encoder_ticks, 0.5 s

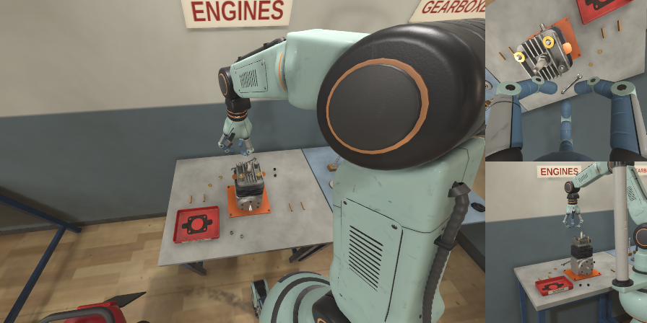R joints -19 17 92 -2 65 -16, 465 156 308, -1 0 -100, 82 58 -1, 30, tips 0 -23 132, 19 11 132, -20 12 132. Torso joints 296. Base. Head -8 50. Camera 48 199 744, 64 -9 -77, -14 -99 0
1834,2241,3097,2024,2790,1869,30,0,-23,132,19,11,132,-20,12,132,296,0,0,2048,1957,2616

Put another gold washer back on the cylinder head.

1795,2432,2913,2018,2778,2003,30,0,-23,132,20,11,132,-19,11,132,296,0,0,2048,1957,2616
